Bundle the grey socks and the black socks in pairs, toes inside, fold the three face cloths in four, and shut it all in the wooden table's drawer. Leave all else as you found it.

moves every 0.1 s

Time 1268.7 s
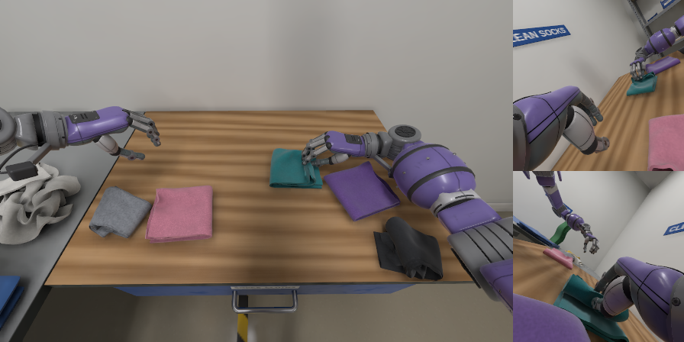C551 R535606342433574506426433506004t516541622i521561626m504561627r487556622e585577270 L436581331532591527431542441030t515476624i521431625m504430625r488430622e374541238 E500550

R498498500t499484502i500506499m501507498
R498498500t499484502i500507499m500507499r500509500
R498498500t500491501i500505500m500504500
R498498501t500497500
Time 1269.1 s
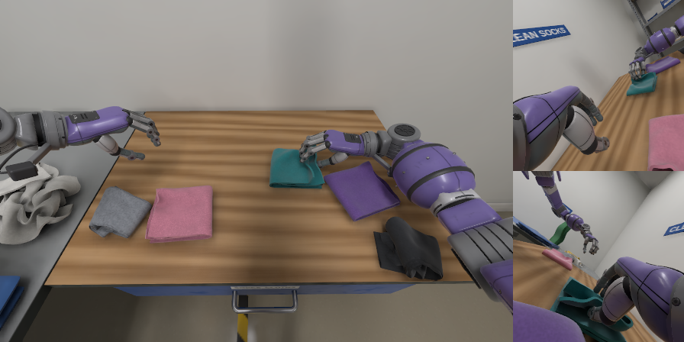C551 R534605342433574506426433506027t515525624i521568625m504568625r487567622e585577270 L436581331532591527431542441030t515476624i521431625m504430625r488430622e374541238 E500550

R498499501t500501500
hold
Ri500499500
hold
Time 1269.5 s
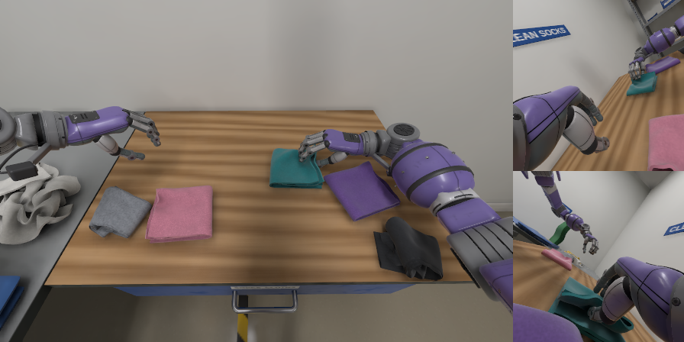C551 R533604342433574506426433506026t515526624i521567625m504568625r487567622e585577270 L436581331532591527431542441030t515476624i521431625m504430625r488430622e374541238 E500550

hold
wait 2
R504499500500500499500
R509499499500500497500e508494500
R513499499499500495500
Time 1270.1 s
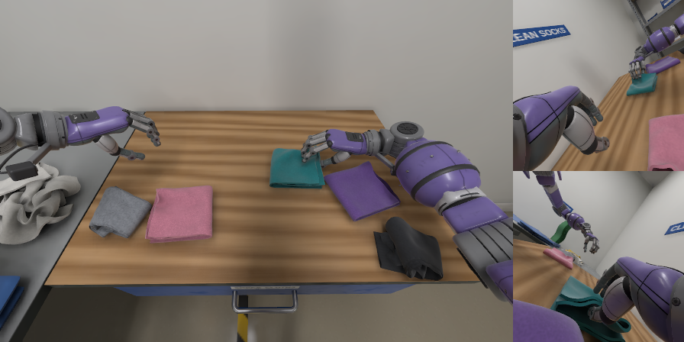C551 R536604342436576506424435506026t515526624i521567625m504568625r487567622e587575269 L436581331532591527431542441030t515476624i521431625m504430625r488430622e374541238 E500550

R517498499499500493500
R521497499499501492500
R523496499499502492500
R521494499499503492500
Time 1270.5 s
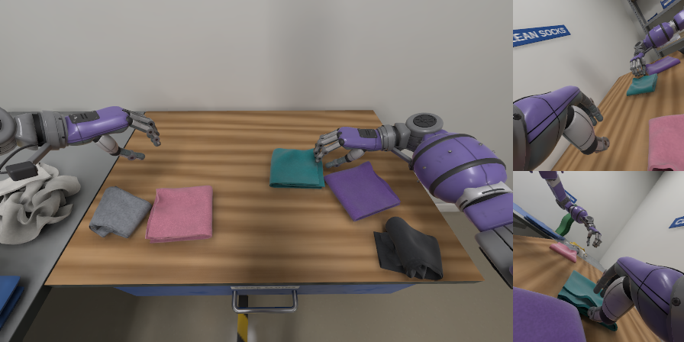C551 R546603341445583506417445509026t515526624i521567625m504568625r487567622e592572268 L436581331532591527431542441030t515476624i521431625m504430625r488430622e374541238 E500550

R517491499499505492500
R512488498499510494500
R508486495500513497500
R505483492500514499500
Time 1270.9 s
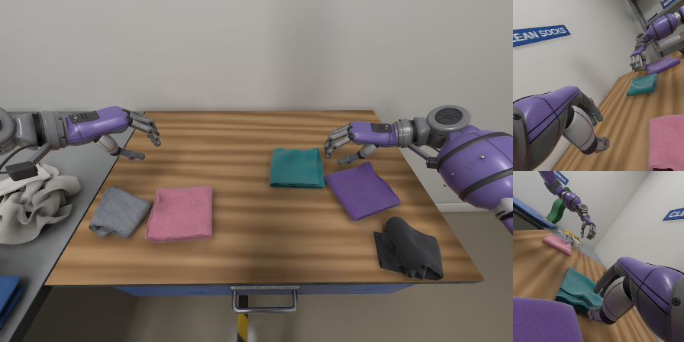C551 R551598340453588513415452523026t515526624i521567625m504568625r487567622e600569261 L436581331532591527431542441030t515476624i521431625m504430625r488430622e374541238 E500550

R504482491500515499500e525490472
R504483490499515499500
R504484489499514500500
R504486488500513501500
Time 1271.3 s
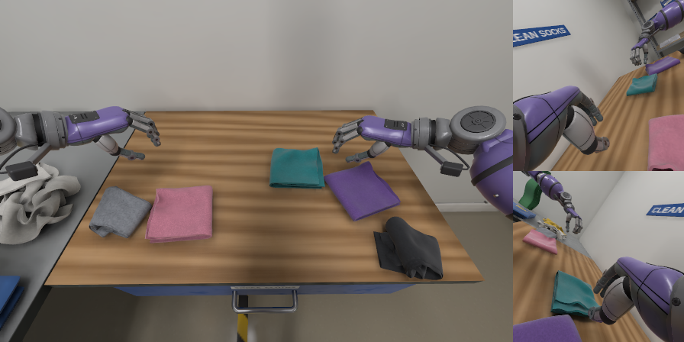C551 R553590336458588522422453541026t515526624i521567625m504568625r487567622e610564249 L436581331532591527431542441030t515476624i521431625m504430625r488430622e374541238 E500550

R505487485501512501500
R505488482500512500500
R505488480500512500500
R504489478500512500500
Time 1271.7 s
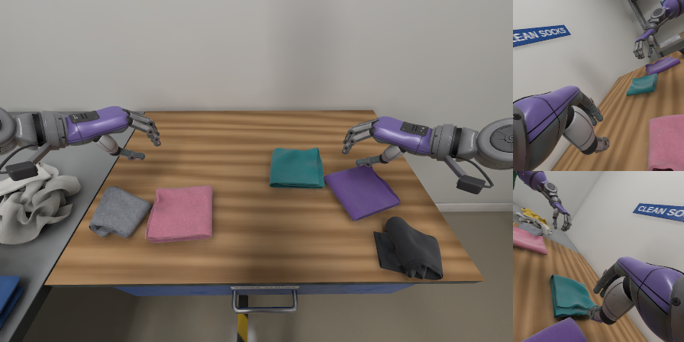C551 R555585328463588530431453555026t515526624i521567625m504568625r487567622e618554237 L436581331532591527431542441030t515476624i521431625m504430625r488430622e374541238 E500550

R504490477500512500500
R503491477500511501500
R502493478500509501500
R501494482500507500500
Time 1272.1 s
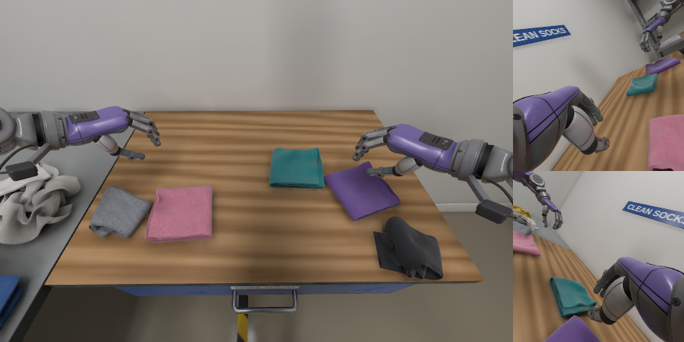C551 R556581319468588535441453565026t515526624i521567625m504568625r487567622e624531228 L436581331532591527431542441030t515476624i521431625m504430625r488430622e374541238 E500550

R501497488500505500500
R502499494
R502499498500501500500
R500500500
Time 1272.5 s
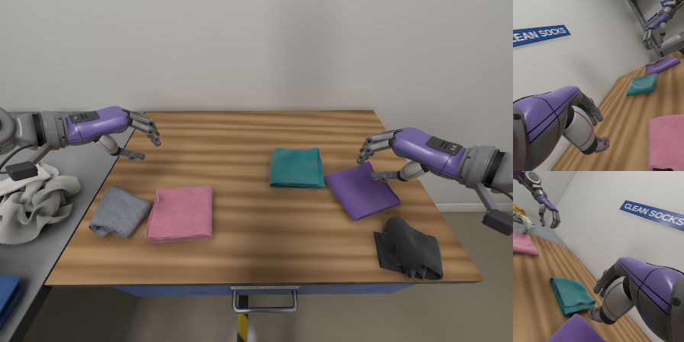C551 R557581316469588536443453567026t515526624i521567625m504568625r487567622e624523226 L436581331532591527431542441030t515476624i521431625m504430625r488430622e374541238 E500550

hold
hold
L506500501500502500500t500502500i500498500m500498500r500498500
L512501503500504501500
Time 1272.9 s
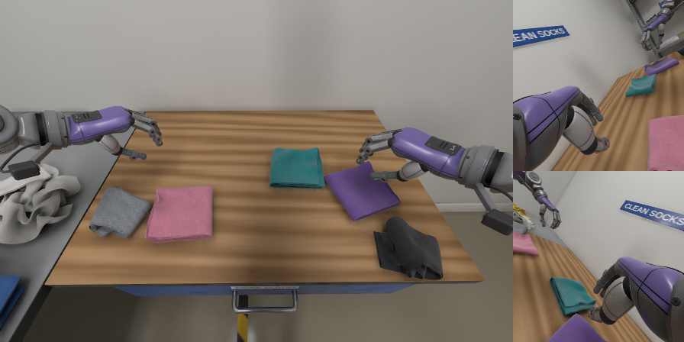C551 R557581316469588536443453567026t515526624i521567625m504568625r487567622e624522226 L438581331532591527430542442032t515477624i521430625m504429626r488429622e374542239 E500550

L519503505499506502500t500502500i500498500r500498500
L525504506498508502500e509511523
L530504507499509502500
L533505507499510503500
